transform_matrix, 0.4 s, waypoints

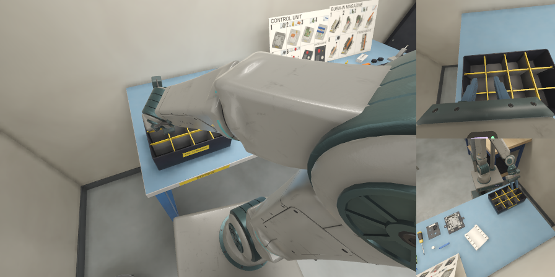R 420 191 147, 61 10 -78, 18 -98 1, 37. Camera -3 134 563, 61 -13 -78, -21 -98 0
matrix: 0.771 0.178 0.612 0.420 0.144 -0.984 0.105 0.191 0.621 0.007 -0.784 0.147; gripper: 0.037

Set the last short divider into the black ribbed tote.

matrix: 0.771 0.178 0.611 0.378 0.142 -0.984 0.107 0.183 0.621 0.005 -0.784 0.185; gripper: 0.041
